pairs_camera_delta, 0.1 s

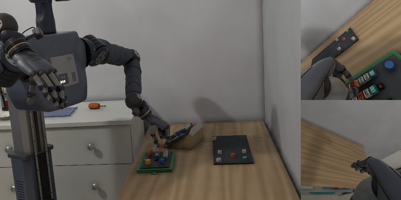R -268 4 1205, 7 98 21, 85 5 -53, 96, tips 15 -12 123, 21 106 124, 4 106 125, -13 107 122, -28 104 102. L 47 190 2000, 8 97 21, -99 6 10, 4, tips 15 -34 124, 15 -62 125, 6 -44 71, -10 -41 62, -22 -40 56. Base. Camera 675, -7 -98 -21

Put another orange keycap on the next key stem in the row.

R: position x=+0 y=+0 z=+0 | L: position x=-44 y=+10 z=-4 rotation rx=+0.0 ry=+0.2 rz=+0.6 grip=-4 thumb thumb_x=+0 thumb_y=-3 thumb_z=-1 index index_x=+0 index_y=+3 index_z=+0 middle middle_x=+0 middle_y=+0 middle_z=+0 ring ring_x=+0 ring_y=+0 ring_z=+0 little little_x=+1 little_y=+0 little_z=+0 | base forward=+0 left=+0 turn_left=+0.0
